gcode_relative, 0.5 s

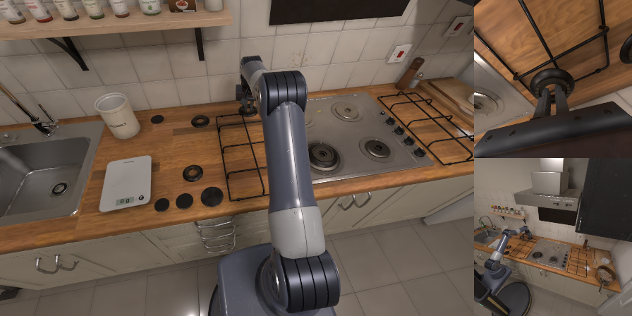R 738 -38 90, 23 -5 -97, 19 98 0, 12. Base. Head -10 52. Camera 16 140 675, 61 -11 -79, -17 -99 0

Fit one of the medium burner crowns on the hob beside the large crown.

G91 G1 X10.1 Y-118.8 Z-1.2 A-0.1 B-0.2 C-11.3 S14.0
